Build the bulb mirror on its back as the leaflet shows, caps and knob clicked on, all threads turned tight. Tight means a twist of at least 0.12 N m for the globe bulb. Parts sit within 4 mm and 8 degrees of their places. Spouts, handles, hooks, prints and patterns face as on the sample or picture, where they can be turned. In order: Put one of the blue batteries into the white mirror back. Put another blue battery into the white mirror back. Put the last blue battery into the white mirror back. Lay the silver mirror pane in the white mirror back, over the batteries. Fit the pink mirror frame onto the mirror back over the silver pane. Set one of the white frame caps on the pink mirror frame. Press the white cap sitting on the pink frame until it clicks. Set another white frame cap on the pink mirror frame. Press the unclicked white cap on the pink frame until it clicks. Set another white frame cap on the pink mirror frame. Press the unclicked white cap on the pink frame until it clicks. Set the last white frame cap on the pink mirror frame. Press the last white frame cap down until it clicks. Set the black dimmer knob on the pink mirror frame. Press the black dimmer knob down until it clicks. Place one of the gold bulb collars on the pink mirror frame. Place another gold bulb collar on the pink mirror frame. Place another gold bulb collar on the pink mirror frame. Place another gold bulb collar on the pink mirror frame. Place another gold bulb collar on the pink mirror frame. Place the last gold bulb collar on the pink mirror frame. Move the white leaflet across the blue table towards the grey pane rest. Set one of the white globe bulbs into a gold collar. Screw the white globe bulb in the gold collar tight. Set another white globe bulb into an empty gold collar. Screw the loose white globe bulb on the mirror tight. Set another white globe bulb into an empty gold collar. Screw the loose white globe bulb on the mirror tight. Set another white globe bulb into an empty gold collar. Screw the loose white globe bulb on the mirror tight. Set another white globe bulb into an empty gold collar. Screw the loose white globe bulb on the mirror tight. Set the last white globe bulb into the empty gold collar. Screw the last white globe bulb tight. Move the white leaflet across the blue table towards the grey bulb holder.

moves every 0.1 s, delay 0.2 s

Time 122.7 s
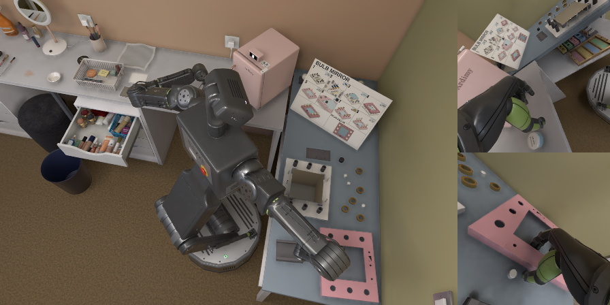C560 R606855321514599499599486490056t515510624i524581625m506582625r490540566l479539560e576741298 L494825506500600500401500510037t515488624i515418625m506456574r491459566l479461560e402783483

Rt500504500i500495500m500495500
Rt500504500i500495500m500495500
Rt500505500i500495500m500495500
Rt500505500i500494500m500495500
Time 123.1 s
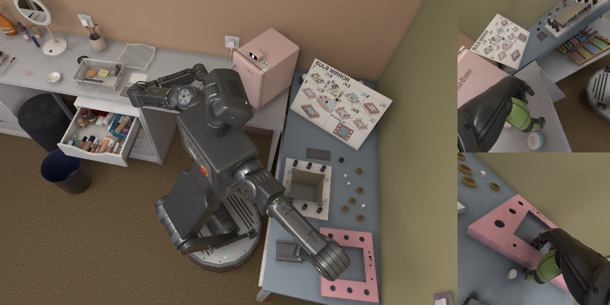C560 R607855321514599499599486490046t515514624i524575626m506575625r490540566l479539560e576741298 L494825506500600500401500510037t515488624i515418625m506456574r491459566l479461560e402783483

Rt500505500i500494500m500495500
Rt500500499i500500499m500495500
Rt501508499i500495499m500497499l500500499
Rt502524495i499488497m500491496r500500497l500500498
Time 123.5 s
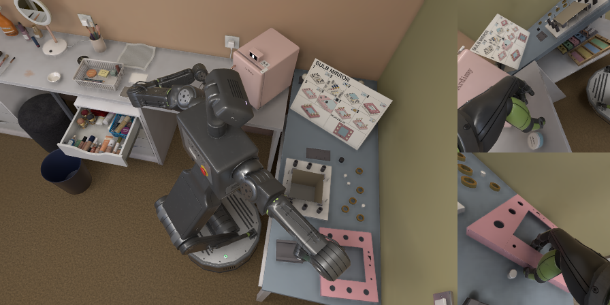C560 R607855321514599499599486490038t515517625i524570626m506570626r490540566l479539560e576741298 L494825506500600500401500510037t515488624i515418625m506456574r491459566l479461560e402783483

Rt503538488i498482494m499485493l500500497
Rt504540486i497480494m499484493r500500497l501500497
Rt504539485i497479493m499483493r500500497
Rt505534487i497479494m500489497r500500497l501501498
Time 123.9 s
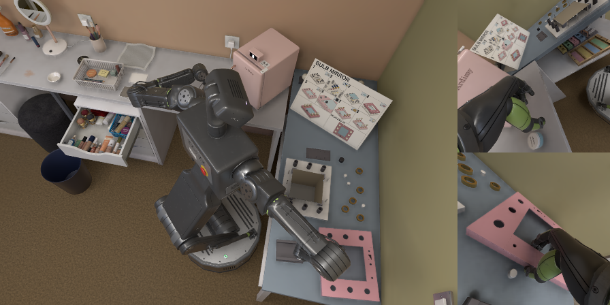C560 R606855321513599499599487490028t514523624i524567625m506564623r490540564l479539557e576741298 L494825506500600500401500510037t515488624i515418625m506456574r491459566l479461560e402783483

Rt505531487i498480494r500500497l500500498
Rt505526489m500491497r500500497l500500498
R500495501500501500500t505528487i498489497m499489496l500500498
R501489501500503500500t505530487i498491498m499490496r500501498l500501498
